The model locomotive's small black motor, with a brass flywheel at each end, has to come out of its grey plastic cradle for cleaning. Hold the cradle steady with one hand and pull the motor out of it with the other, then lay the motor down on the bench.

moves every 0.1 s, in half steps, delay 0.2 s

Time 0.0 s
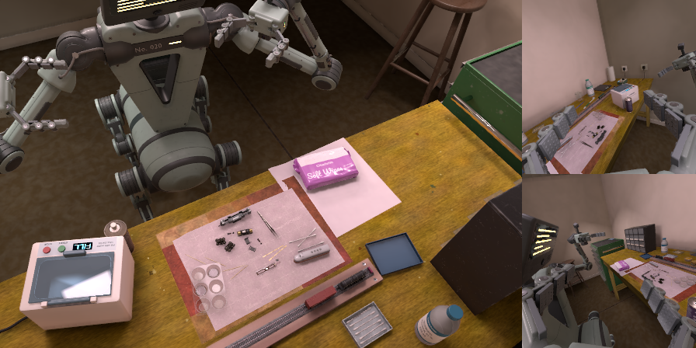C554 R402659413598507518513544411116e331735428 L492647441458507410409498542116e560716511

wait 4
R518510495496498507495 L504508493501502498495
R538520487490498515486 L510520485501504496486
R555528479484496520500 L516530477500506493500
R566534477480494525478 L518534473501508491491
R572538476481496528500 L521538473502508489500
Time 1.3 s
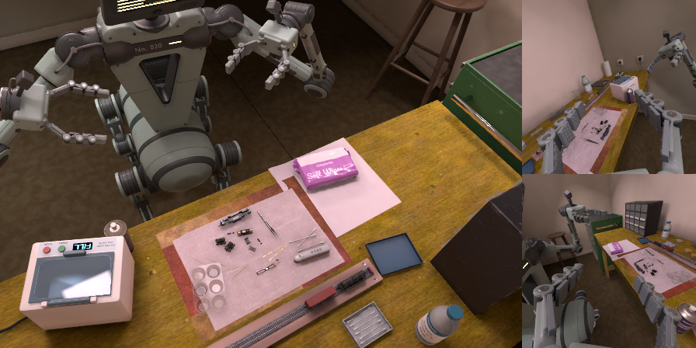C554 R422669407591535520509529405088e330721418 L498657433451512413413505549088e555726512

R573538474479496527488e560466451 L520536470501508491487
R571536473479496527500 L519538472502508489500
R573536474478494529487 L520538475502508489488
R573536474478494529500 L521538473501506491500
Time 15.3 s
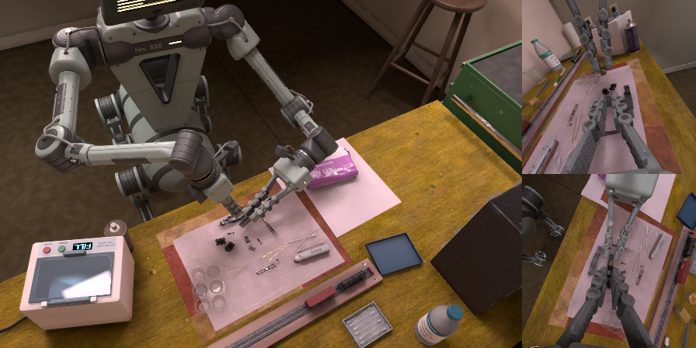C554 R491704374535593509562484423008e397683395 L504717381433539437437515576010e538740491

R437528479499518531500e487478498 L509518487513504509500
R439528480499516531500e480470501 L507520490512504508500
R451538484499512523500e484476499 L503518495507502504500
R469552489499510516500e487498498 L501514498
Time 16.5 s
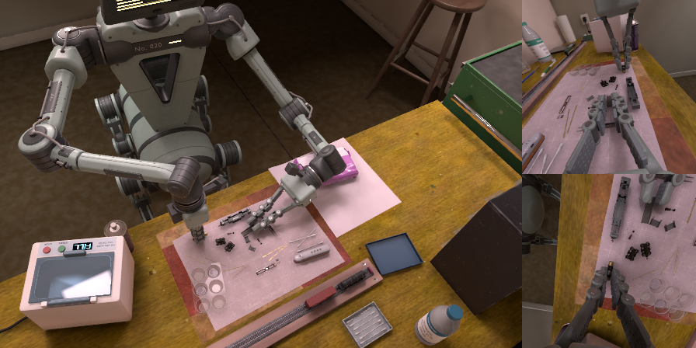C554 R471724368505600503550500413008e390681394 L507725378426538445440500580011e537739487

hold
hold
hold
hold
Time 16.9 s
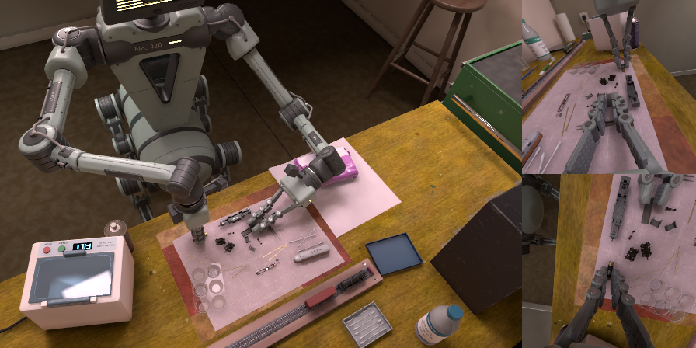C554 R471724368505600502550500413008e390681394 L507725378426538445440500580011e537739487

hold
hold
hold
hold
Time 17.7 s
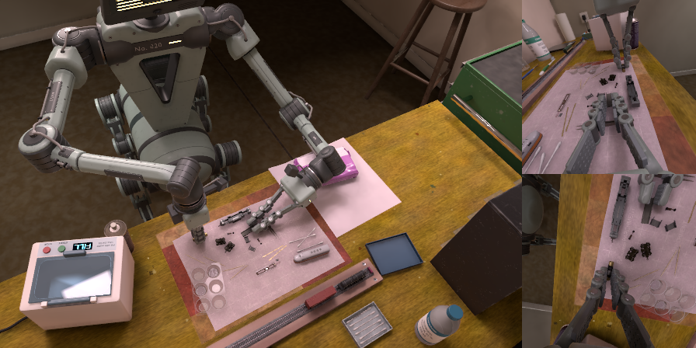C554 R471724368505600502550500413008e390681394 L507725378426538445440500580011e537739487

hold
hold
L500500500500500500500
hold
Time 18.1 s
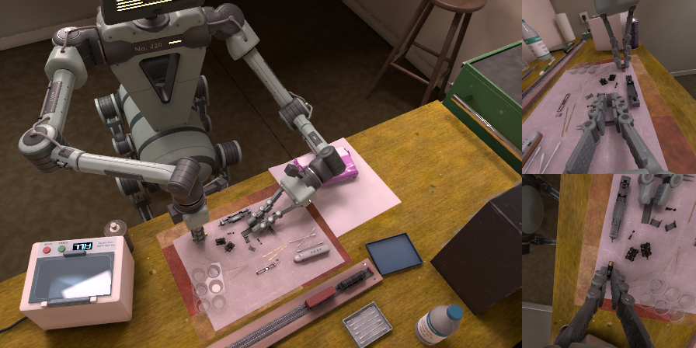C554 R471724368505600502550500413008e390681394 L507725378426538445440500580011e537739487

hold
hold
R500502500500500500513 L500502500500500500510
hold
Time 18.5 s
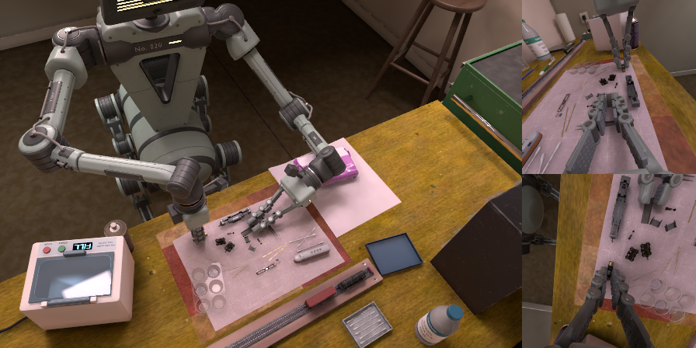C554 R471724368505600503550500413008e390681394 L507725378426538445440500580011e537739487

hold
hold
hold
hold
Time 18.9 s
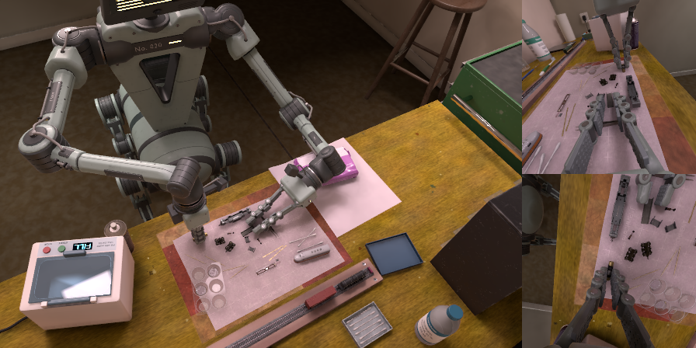C554 R471724368505600503550500413009e390681394 L507725378426538445440500580021e537739487

L500500500
R498488499 L502492501501500498500
R498472499 L505476503501500498503
R498456503 L509458511
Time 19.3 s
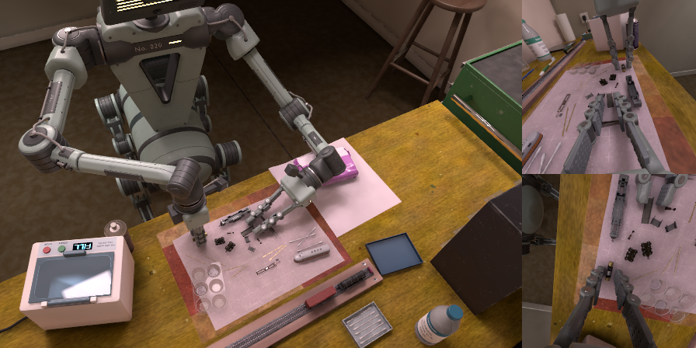C554 R471724368505600503550500413021e390682394 L507725378426538445440500580021e537739487

R494446508497500498513 L511446519500500500514
R486444517490500493500 L508442532
R478448526485500487525 L504446544500500500522
R474452531481500485500 L503452550
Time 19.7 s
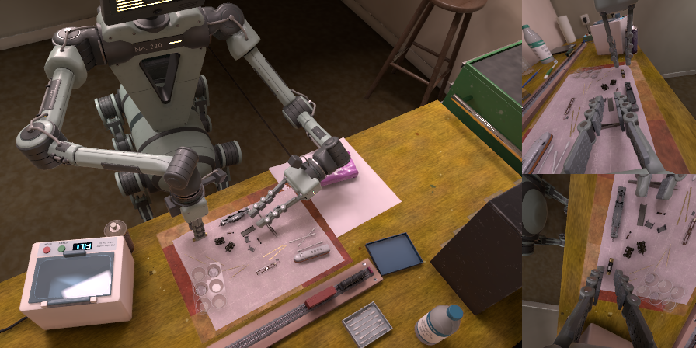C554 R470716369506600501550498413021e389677394 L508717381426539445440500580024e539736487

R472452534481500485518 L503454553500500500504
R475462529485500487500 L501464544
R482474519490500491500 L499474531e505500511
R492488509496500495500 L500486514
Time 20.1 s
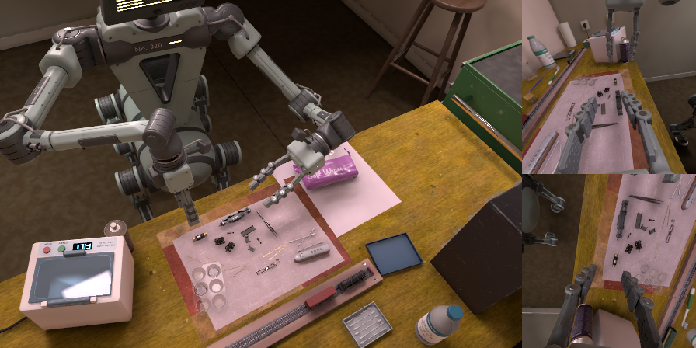C554 R465704375516598487548481415050e376674394 L509706391427539445440500580050e544733492

hold
hold
hold
hold
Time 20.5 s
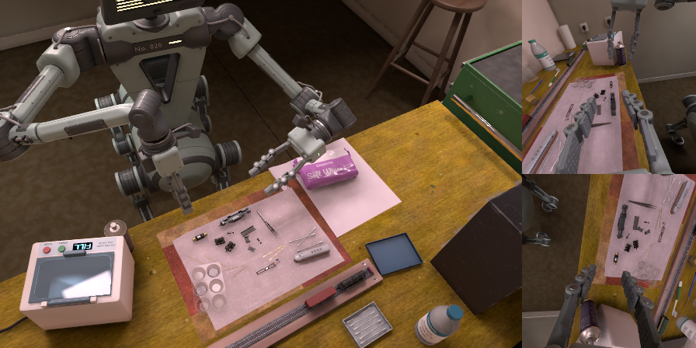C554 R462701378521596482547474416050e371674394 L509702396427539445440500580050e545733494

hold
hold
hold
hold
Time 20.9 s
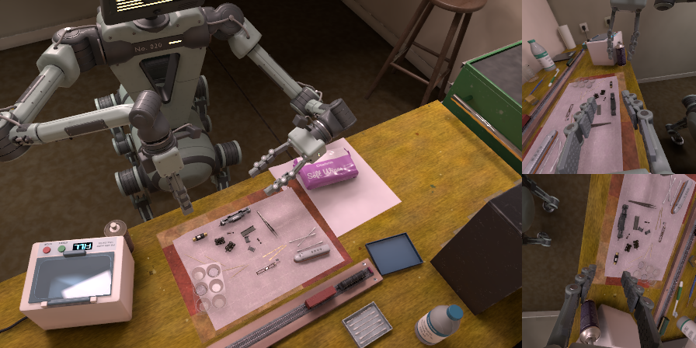C554 R462701378521596483547474416050e371674394 L509702395426539445440500580050e545733494

hold
hold
hold
hold
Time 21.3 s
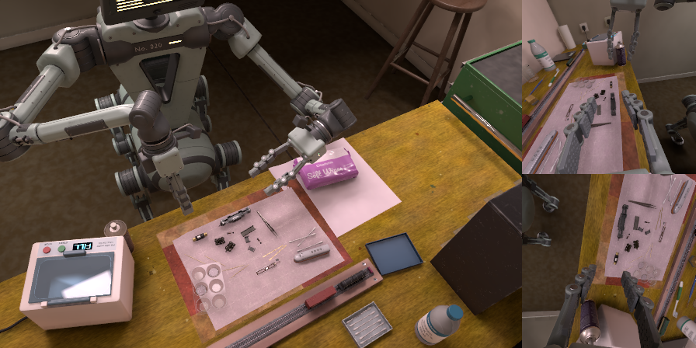C554 R462701378521596483547475416050e371674394 L509702395426539445440500580050e545733494

hold
hold
hold
hold
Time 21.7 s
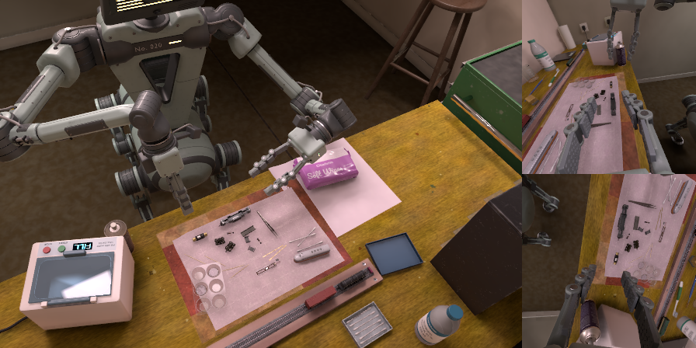C554 R462701378521596483547475416050e371674394 L509702395426539445440500580050e545733494

hold
hold
hold
hold
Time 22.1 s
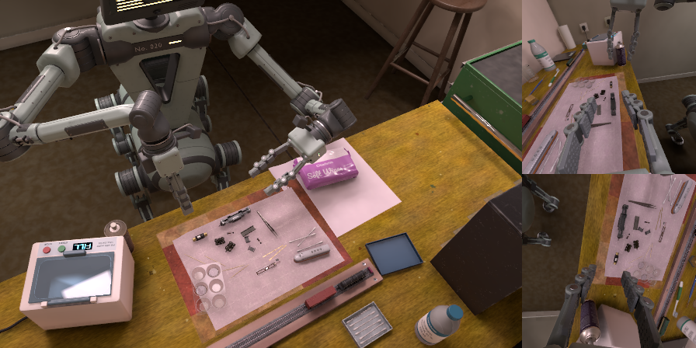C554 R462701378521596483547475416050e371674394 L509702395426539445440500580050e545733494

hold
hold
hold
hold
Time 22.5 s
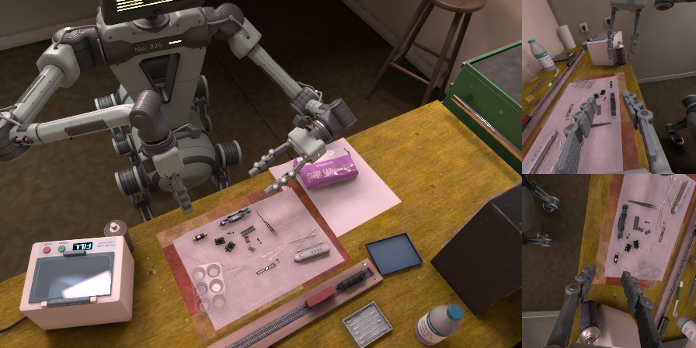C554 R462701378521596483547475416050e371674394 L509702395426539445440500580050e545733494

hold
hold
hold
hold
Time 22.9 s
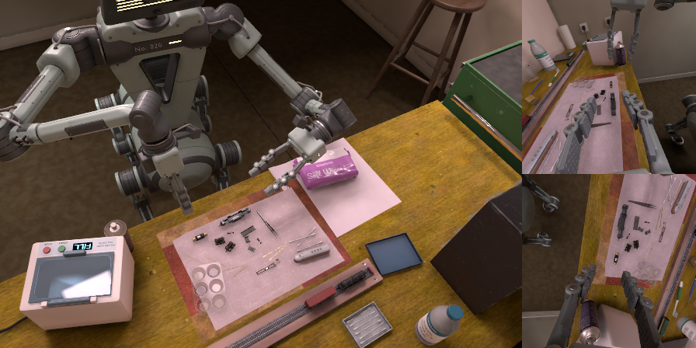C554 R462701378521596483547475416050e371674394 L509702395426539445440500580050e545733494

hold
hold
hold
hold
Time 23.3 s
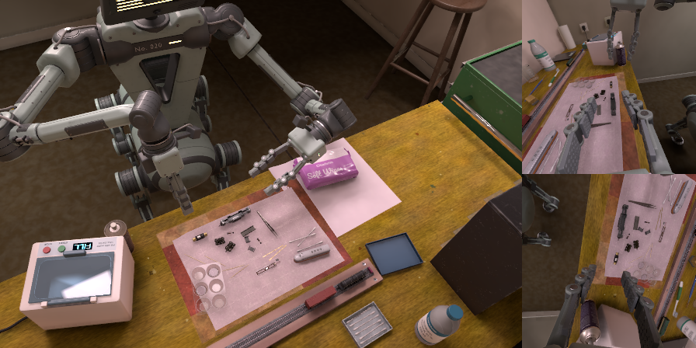C554 R462701378521596483547475416050e371674394 L509702395426539445440500580050e545733494

done
